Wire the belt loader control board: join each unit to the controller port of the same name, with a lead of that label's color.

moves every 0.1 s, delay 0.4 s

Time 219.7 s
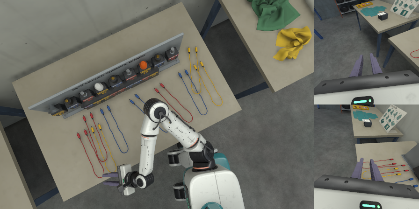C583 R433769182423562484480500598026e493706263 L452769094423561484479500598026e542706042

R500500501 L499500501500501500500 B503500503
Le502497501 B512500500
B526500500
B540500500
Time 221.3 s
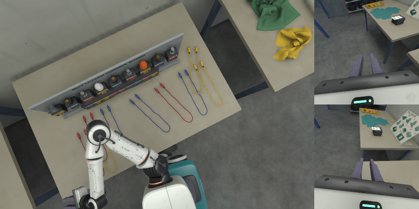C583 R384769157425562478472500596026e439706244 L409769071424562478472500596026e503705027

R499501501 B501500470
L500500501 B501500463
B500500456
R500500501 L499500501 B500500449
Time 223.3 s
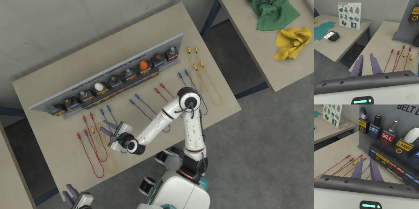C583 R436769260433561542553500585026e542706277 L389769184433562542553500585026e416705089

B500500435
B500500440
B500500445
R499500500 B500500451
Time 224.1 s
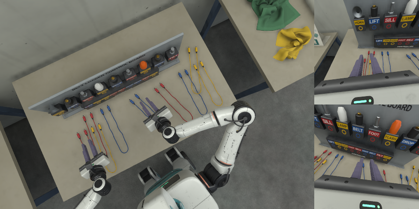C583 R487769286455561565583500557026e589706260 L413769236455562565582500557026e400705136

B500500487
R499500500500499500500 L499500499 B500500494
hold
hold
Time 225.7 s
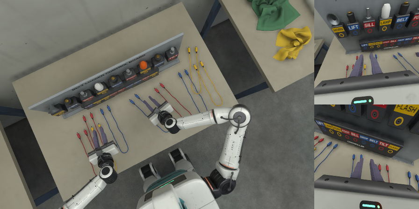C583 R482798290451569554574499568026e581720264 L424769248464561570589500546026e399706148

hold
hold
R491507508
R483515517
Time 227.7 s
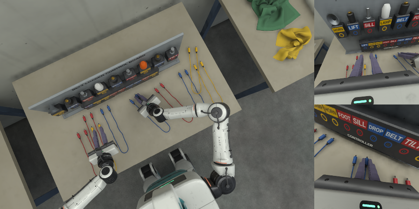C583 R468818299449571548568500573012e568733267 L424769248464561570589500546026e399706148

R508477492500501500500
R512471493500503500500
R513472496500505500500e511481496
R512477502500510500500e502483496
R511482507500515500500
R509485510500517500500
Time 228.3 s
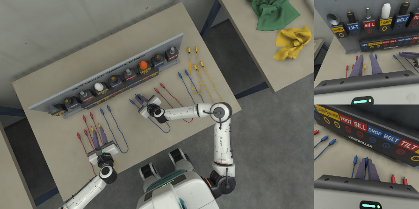C583 R471810297449571550570500572012e572728267 L424769248464561570589500546026e399706148

R508488512500516500500
R504492515500512500500
R500496516500508500500
R496500516
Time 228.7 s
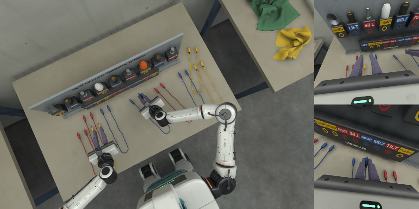C583 R476802299458571557581500559012e572723265 L424769248464561570589500546026e399706148

R494503514
R495503509e494500500
hold
hold
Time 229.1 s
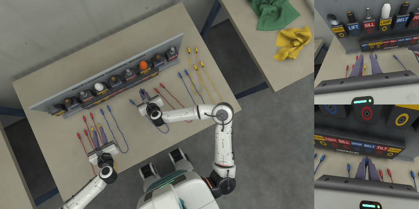C583 R477799306468571563589500545012e568723265 L424769248464561570589500546026e399706148

hold
R499501504
R497500508
R495500511
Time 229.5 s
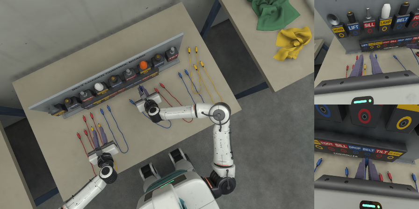C583 R475800308468571563589500546012e566723265 L424769248464561570589500546026e399705148

R494500511
R496500507
hold
hold
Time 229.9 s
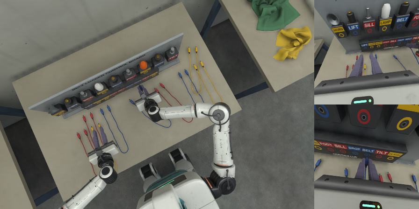C583 R474800311468571563589500546012e565724265 L424769248464561570589500546026e399705148

R497499507
R496499510
R495499511
R495500512
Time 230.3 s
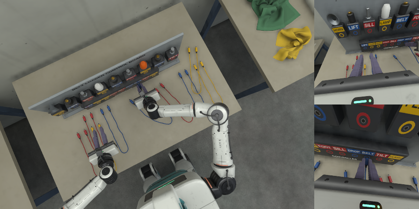C583 R473800312468571562589500546012e564724265 L424769248464561570589500546026e399705148

R495500511
hold
hold
R498499504
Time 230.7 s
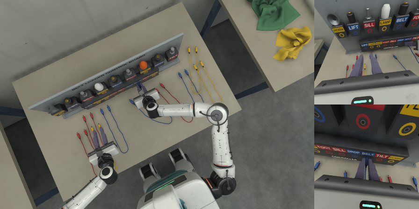C583 R473800313468572562589500546012e564724265 L424768248464561570589500546026e399705148

R500499500
R501499499
hold
hold
R500499500500500500514
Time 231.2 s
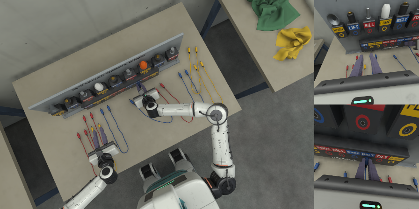C583 R473800313468571562589500546012e564724266 L424769248464561570589500546026e399705148

hold
hold
hold
hold
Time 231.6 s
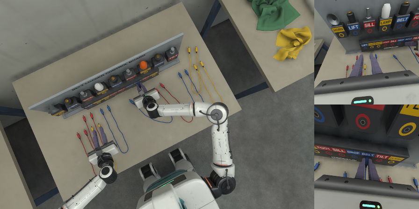C583 R473800313468571563589500546012e564725266 L423769248464561570589500546026e399705148

hold
R501499498 L498501500
R505493491 L491506497499500499500
R507486482e508487497 L483513494497500499500
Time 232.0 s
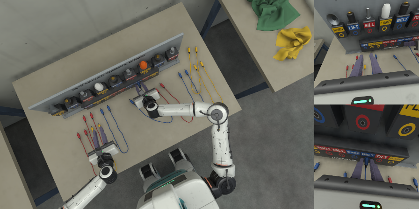C583 R473800313467571563589500546026e564724266 L424769248464561570589500546026e399705148

R502484472500497500500e507485496 L474519491496500498500e485525481
R496489464500493499500e505488497 L468522490495500498500e483531476
R489496458500489499500e502493498 L467523490495500498500e486532475
R486503456500486500500e500498499 L471522490496501498500e491527478
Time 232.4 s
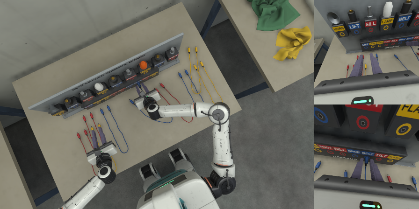C583 R475796307467571563589501546026e567722265 L419772246465564568589500546026e397708145

R489516461500485500500e501506502 L477516492497500498500
R493527471500486500500e504513505 L485510495498500499500
R497528482499489500500e504516505 L493506498498500500500
R499520489499492500500e503512503 L498502500
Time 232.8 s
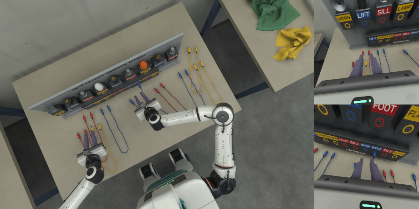C583 R471794292458570557581500559026e568718264 L406781242467569565589500545026e391721135

R499510494
hold
hold
hold
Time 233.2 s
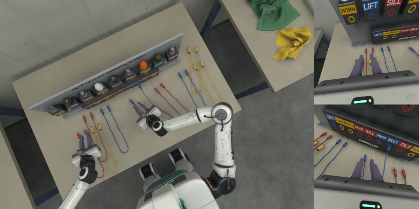C583 R469805282449571549570500572026e569724266 L402784241468571563589500545026e390723132

hold
R495505507
R488511513
R484515515
R484516516e485511501
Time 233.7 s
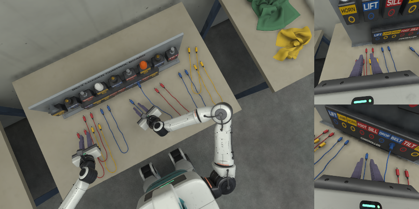C583 R469805282449571549569500572026e569724266 L402784241468571563589500546026e390723132

R488516513e485509500
R492515509
R495513505
R497511503
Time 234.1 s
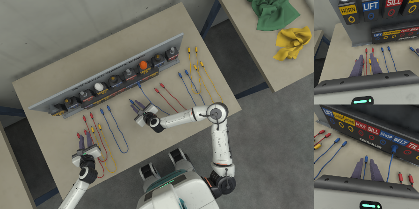C583 R463811288449571549569500572026e563729266 L402784241468571563589500546026e390723132

R498507501
hold
hold
R500500500500500500474
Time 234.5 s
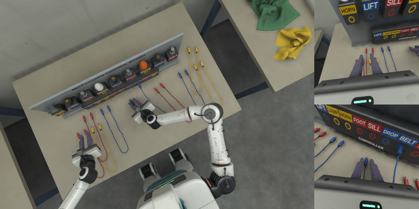C583 R460817291449571549569500572026e560733266 L402784241468571563589500546026e390723132

hold
hold
hold
hold
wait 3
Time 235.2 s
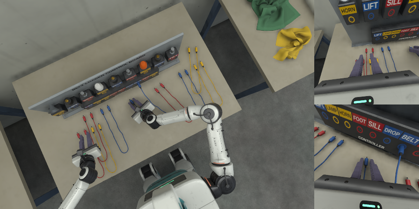C583 R460818291449571549569500572013e560733267 L402784241468571563589500546026e390723132

R505488495
R509475491
R508464491500502500500e511475497
R505458493500505500500e504470494
R498453498500508500500e495468491
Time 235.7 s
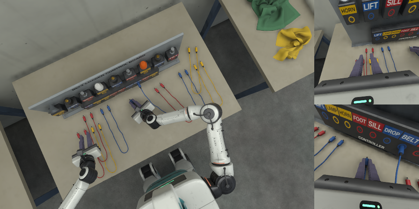C583 R461816290449571549569500572012e561732267 L402784241468571563589500546026e390723132

R492450503500510500500e488470489
R490449505500511499500e485473488
R489449505500511499500e483475487
R490450505500511500500e483476486
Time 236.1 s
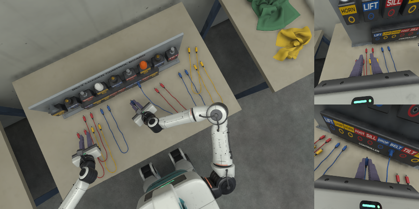C583 R463798287452570552574500568012e563720264 L402784241468571563589500546026e390723132

R490452505500511501500
R490462509501509500500
R489476513501507500500
R490490516
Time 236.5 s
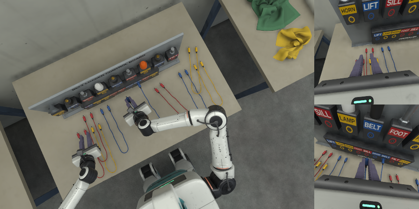C583 R458776289462571559584500554012e556709259 L402784241468571563589500546026e390723132

R492500516
R495503510
hold
R500500500
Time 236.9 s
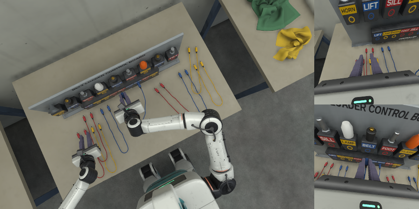C583 R454765294468571563589500545013e550706255 L402784241468571563589500546026e390723132

hold
hold
hold
hold
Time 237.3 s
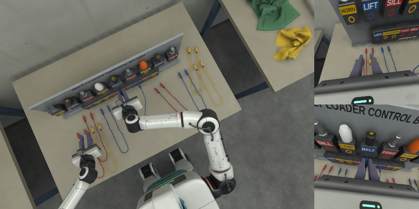C583 R453765297468570563589500545013e549707255 L402784241468571563589500546026e390723132

R498500504
R496500508
R495500509
R495499509
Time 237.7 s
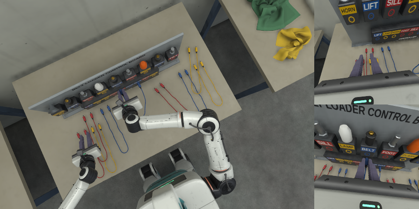C583 R453765297468570563589500545013e549707255 L402784241468571563589500546026e390723132

R495499509
R495499511
R495499512
R495499513
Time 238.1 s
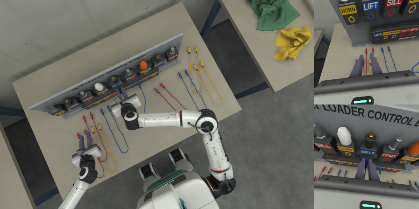C583 R451765300468571563589500546013e547709256 L402784241468571563589500546026e390723132

hold
R496499509
R499499504 L499501501
R501499500
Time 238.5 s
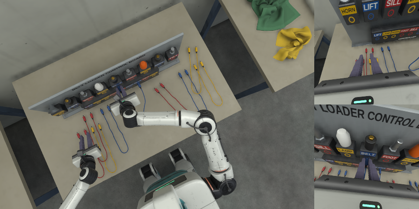C583 R450765301469572562589500545013e546710255 L402784240467571563589500546026e391723132

R501499499
hold
hold
R501499499500500500513
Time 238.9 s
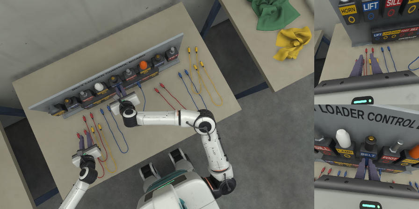C583 R450765302468571563589500546013e546710256 L402784241468571563589500546026e390723132

hold
hold
hold
R502496495 L500505504
R507487485 L501514510500501500500
